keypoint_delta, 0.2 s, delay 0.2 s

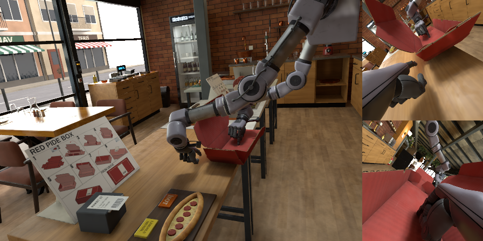R 247 527 1311, -25 89 -38, -48 -45 -75, 0, tips 21 44 80, 21 50 125, 5 43 74, -11 40 66, -27 37 59. L -9 509 1030, 0 100 -1, -29 -1 -96, 0, tips 33 -78 94, 30 -143 97, 5 -40 64, -11 -38 59, -27 -36 54. Base. Camera 1339, -3 27 96, 99 11 0

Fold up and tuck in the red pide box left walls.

R506511494503502502503502502t500500500i500500500m500500500r500500500l500500500 L533505550495499499503499506t500500500i500500500m500500500r500500500l500500500 B500500500
